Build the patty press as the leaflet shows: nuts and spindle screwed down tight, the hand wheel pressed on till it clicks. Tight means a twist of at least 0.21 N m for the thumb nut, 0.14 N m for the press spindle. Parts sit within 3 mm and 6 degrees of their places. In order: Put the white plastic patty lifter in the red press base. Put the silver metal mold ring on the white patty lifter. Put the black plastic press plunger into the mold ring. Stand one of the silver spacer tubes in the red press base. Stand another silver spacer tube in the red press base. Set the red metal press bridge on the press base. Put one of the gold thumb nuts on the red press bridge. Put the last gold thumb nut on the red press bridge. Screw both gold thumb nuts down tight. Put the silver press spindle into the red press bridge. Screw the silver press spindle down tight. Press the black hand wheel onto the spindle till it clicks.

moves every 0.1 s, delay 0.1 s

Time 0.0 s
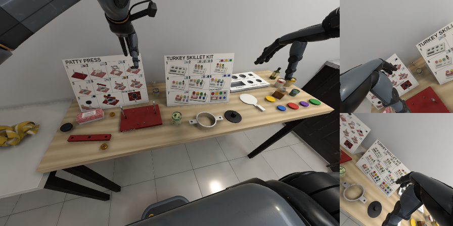C548 R593549348499600500473500596096t517487622i529606624m506607625r482607621e625561264 L465549367499600501527501404096t517513622i529394623m506393625r482393621e410525284

hold
R500498500 L500498500
R500492500e500492500 L500492500e500492500
R500485500e500485500 L500485499e500484500
R500479499e500480500 L500479499e500480500
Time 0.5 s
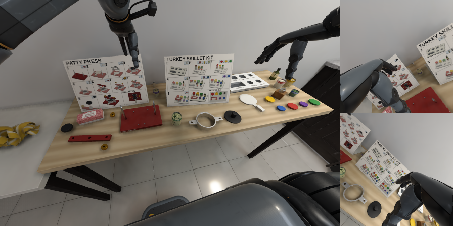C548 R593549348499600500473500596096t517487622i529606624m506607625r482607621e625561264 L465548367499600501527501404096t517513622i529394623m506393625r482393621e410526284

R500474499e500477502 L500474499e501478500
R500474499e500476502 L500474500e501477500
R500478500e500478500 L500478500e500478500
R500480500e500479499 L500480500e500479500
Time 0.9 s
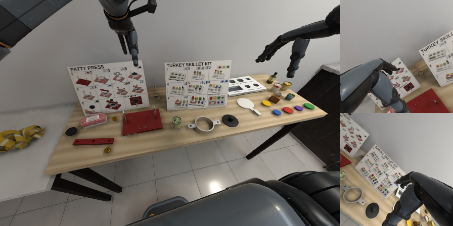C548 R594547348499600500473500596096t517487622i529606624m506607625r482607621e625560264 L465547367499600501527501404096t517513622i529394623m506393625r482393621e410525284

R499480500e500480500 L500480500e500480500
R499479500e500480500 L499480500e500480500
R500480500e500480500 L499480500e500480500
R500481500e500480499 L500480500e500480500
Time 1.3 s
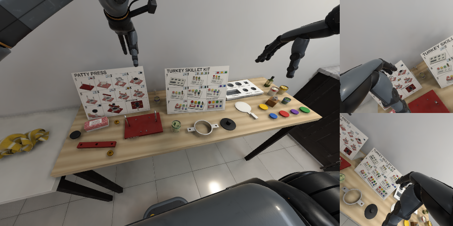C548 R593547348500600500473500596096t517487622i529606624m506607625r482607621e625559264 L465547367499600501527501404096t517513622i529394623m506393625r482393621e410525284

R500481500e500480499 L500480500e500480500
R500484500e500483499 L500484499e499482500
R500490499e500489498 L500491499e498487500
hold
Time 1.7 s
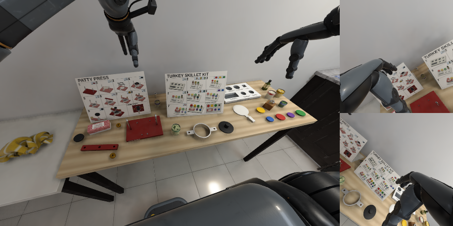C548 R593548348499600500473500596096t517487622i529606623m506607625r482607621e625561264 L465548367499600501527501404096t517513622i529394623m506393625r482393621e410526284

hold
hold
hold
R500499500
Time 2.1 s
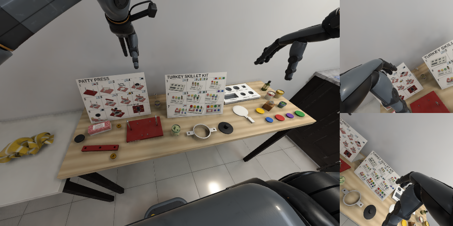C548 R593549348499600499473500596096t517487622i529606623m506607625r482607621e625561264 L465549367499600500527501404096t517513622i529394623m506393625r482393621e410525284

hold
Lr501507501
Lr503532498
Lr505561475
Lr504556450
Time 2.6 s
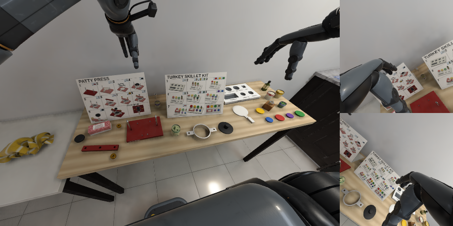C548 R593549348500600500473500596096t517487622i529606624m506607625r482607621e625561264 L465549367499600501527501404096t517513622i529394623m506393625r485429617e410525284

Lr502532453
hold
hold
Lr500500495
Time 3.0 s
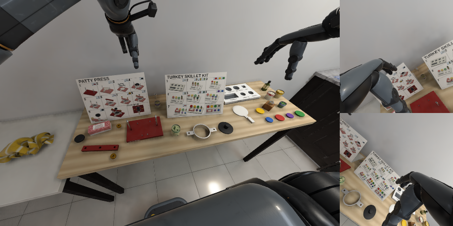C548 R593549348500600500473500596096t517487622i529606624m506607625r482607621e625561264 L465549367499600501527501404096t517513622i529394623m506393625r487460571e410525284

Lr500499496
Rr501494501
Rr503467498
Rr505439475
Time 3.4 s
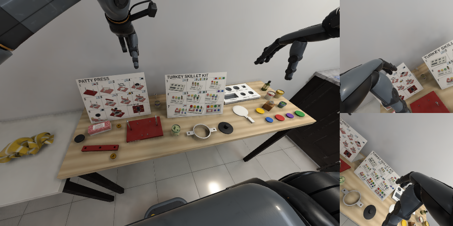C548 R593549348500600500473500596096t517487622i529606624m506607625r483596622e625561264 L465549367499600501527501404096t517513622i529394623m506393625r487460567e410525284

Rr504445454
Rr502470451
Rr500492473
hold
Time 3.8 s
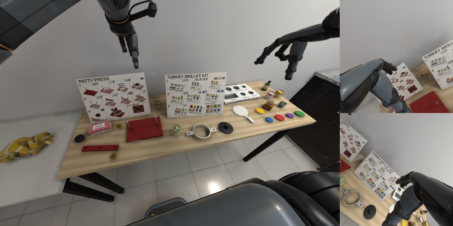C548 R593549348500600500473500596096t517487622i529606624m506607625r487541572e625561264 L465549367499600501527501404096t517513622i529394623m506393625r487460567e410525284

Rr500500495
hold
L501500500500500499500
L503501499500500496500
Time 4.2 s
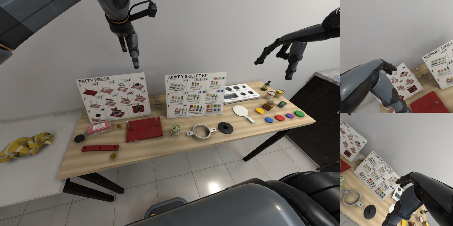C548 R593549348500600500473500596096t517487622i529606623m506607625r487541567e625561264 L465549367499600501527501404096t517513622i529394623m506393625r487460567e410525284

L505501497500500493500e494502497
L507502495500501490500e491503495
L509502494499500487500e490504494
L512500492498500483500e489505494
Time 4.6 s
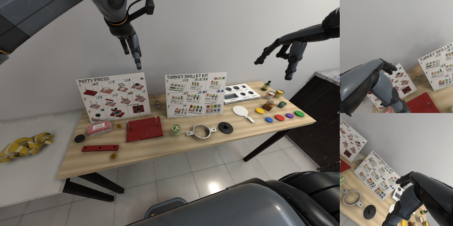C548 R593549348499600499473500596096t517487622i529606624m506607625r487541567e625561264 L468550366512599500527497404096t517513622i529394623m506393625r487460567e408526283

L514498490498499480500e487505492
L515496489498498477500e484508490
L516494487496498474500e483509489
L516489485495497471500e482508487
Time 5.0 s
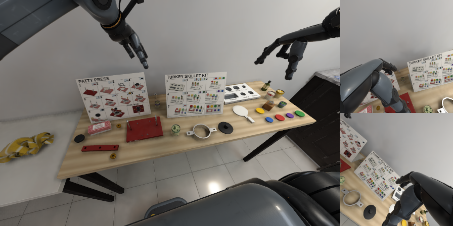C548 R593549348499600499473500596096t517487622i529606624m506607625r487541567e625561264 L476548361542591498526486404096t517513622i529394623m506393625r487460567e402529279

L515484483493495468500e481509485
L512478483491493465500e480508482
L509473483489491462500e480510481
L504468485486490460500e480510479
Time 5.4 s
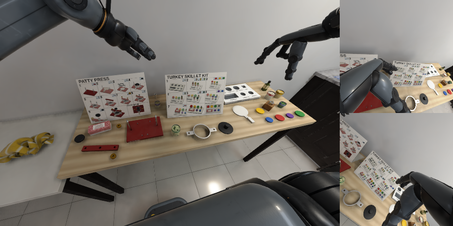C548 R593549348499600499473500596096t517487622i529606623m506607625r487541567e625561264 L484539354581559496522464409096t517513622i529394623m506393625r487460567e394532273

L497464487484489458500e480509476
L489461491481487457500e480510474
L480461496478485455500e482509473
L470462501475483454500e483507471
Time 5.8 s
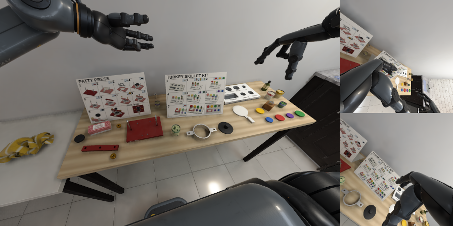C548 R593549348499600499473500596096t517487622i529606624m506607625r487541567e625561264 L481519350599491510501430428096t517513622i529394623m506393625r487460567e384536260

L460467507473482453500e484506469
L451476511471480452500e486506468
L442487515469479452500e488504467
L437497516469478453500e490502467
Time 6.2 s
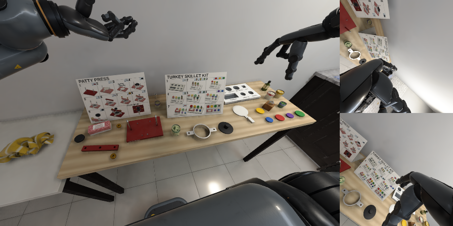C548 R593549348499600499473500596096t517487622i529606624m506607625r487541567e625561264 L459506356563442552461419457096t517513622i529394623m506393625r487460567e378538246

L436506515470477455500e493500470
L441510511473477459500
L449512505477478464500e497495476
L457514500479479470500e499495481
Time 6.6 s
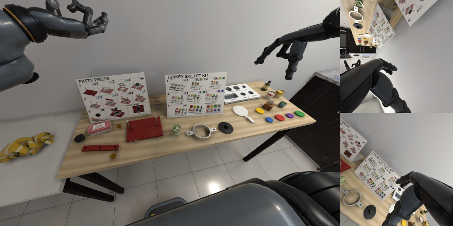C548 R593549348499600500473500596096t517487622i529606623m506607625r487541567e625561264 L433509361509447584430437467096t517513622i529394623m506393625r487460567e376537236

L464518496479480474500e500494484
L467526492478481476500e500493483
L466534488476482475500e501492482
L462542485474482472500e502492481
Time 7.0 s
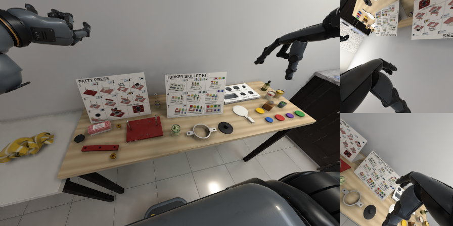C548 R593549348499600500473500596096t517487622i529606624m506607625r487541567e625561264 L415521359467481592419456462096t517513622i529394623m506393625r487460567e376534228

L460546481474481469500
L461547477475480467500
L463546474477479466500
L469542471479478466500
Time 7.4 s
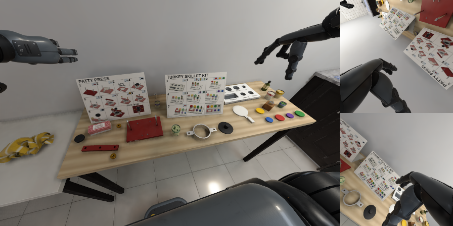C548 R593549348500600500473500596096t517487622i529606623m506607625r487541567e625561264 L396546347445542572417484446096t517513622i529394623m506393625r487460567e378529216

L476538469481478468500
L483533469482479470500
L488528469484480472500
L492523471485481474500
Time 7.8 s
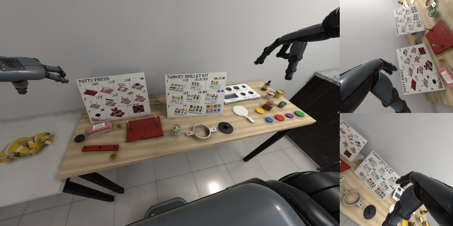C548 R593549348499600500473500596096t517487622i529606624m506607625r487541567e625561264 L388560333454578543433501426096t517513622i529394623m506393625r487460567e380526209

L496519472486482476500e508490488
L499515475488483479500e508490489
L501513478489485482500e507491491
L503509481491487484500e507492493
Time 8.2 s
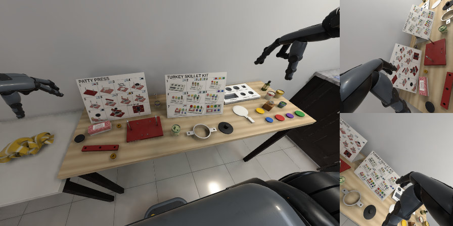C548 R593549348500600500473500596096t517487622i529606623m506607625r487541567e625561264 L388569320477596517457505410096t517513622i529394623m506393625r487460567e384522203

L503507484492489486500e506493494
L503505487493491489500
L503504490494493491500
L502503492496494493500
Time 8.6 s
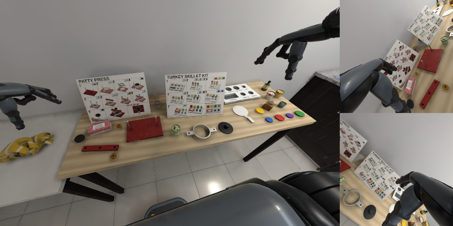C548 R593549348500600500473500596096t517487622i529606623m506607625r487541567e625561264 L390572313494600503473502404096t517513622i529394623m506393625r487460567e386519200

L501501495498496496500
L501500498499499498500
L501500499
hold
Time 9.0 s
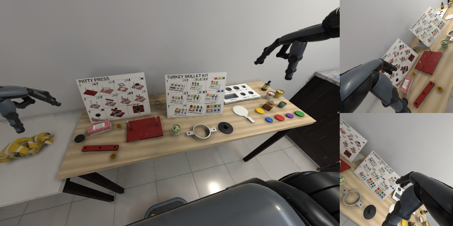C548 R593549348500600500473500596096t517487622i529606624m506607625r487541567e625561264 L391573311500600500478500403096t517513622i529394623m506393625r487460567e387518199

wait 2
B500500498
B500500493
B500500484
B500500474
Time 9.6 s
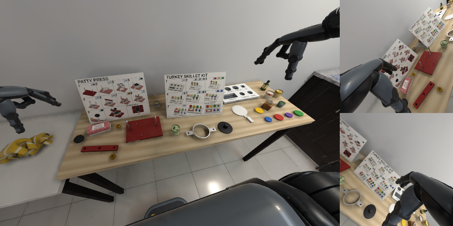C548 R593549348500600500473500596096t517487622i529606623m506607625r487541567e625561264 L391573311500600500477500403096t517513622i529394623m506393625r487460567e387518199

L501500501 B500500465
R502500500 B500500457
R502500499 B500500450
B500500443
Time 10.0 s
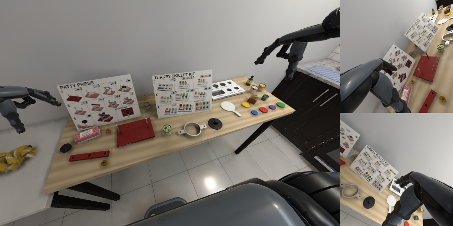C548 R594549348500600499473500596096t517487622i529606623m506607625r487541567e625561266 L391573311500600500477500403096t517513622i529394623m506393625r487460567e387518197

L501500500 B500500438
B500500433
R501500500 B500500428
B500500423
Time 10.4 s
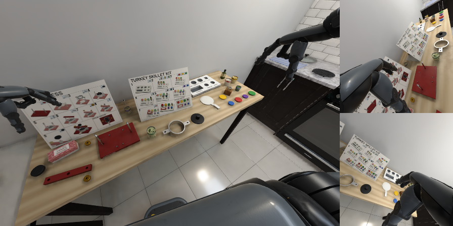C548 R594549348500600500473500596096t517487622i529606623m506607625r487541567e625561264 L391573312500600500477500403096t517513622i529394623m506393625r487460567e387518200

R501500499 L501499500 B500500420
B500500419
B500500418
L500500500 B500500418
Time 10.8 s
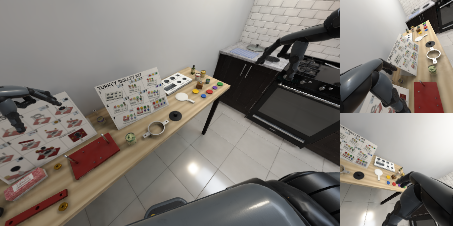C548 R594549348499600500473500596096t517487622i529606623m506607625r487541567e625561263 L391573312500600500477500403096t517513622i529394623m506393625r487460567e387518200

B500500419
B500500422
R500500500 B500500426
B500500430
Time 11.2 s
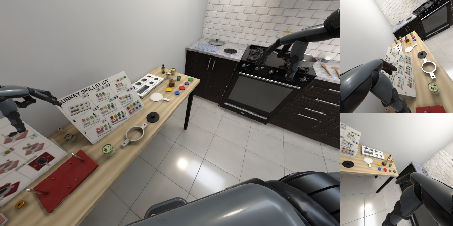C548 R594549348499600500473500596096t517487622i529606623m506607625r487541567e624561267 L391573312500600500477500403096t517513622i529394623m506393625r487460567e387518196

L499500499 B500500434
B500500440
R499500500 B500500447
B500500455
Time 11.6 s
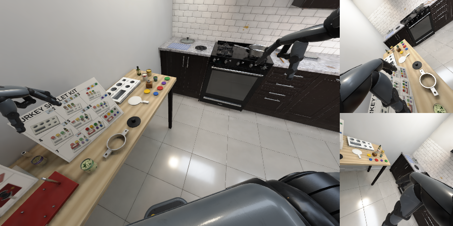C548 R594549348499600500473500596096t517487622i529606623m506607625r487541567e625561264 L391573312500600500477500403096t517513622i529394623m506393625r487460567e387518200

L499500499 B500500462
R499499500 B500500470
B500500479
R499500500 B500500488
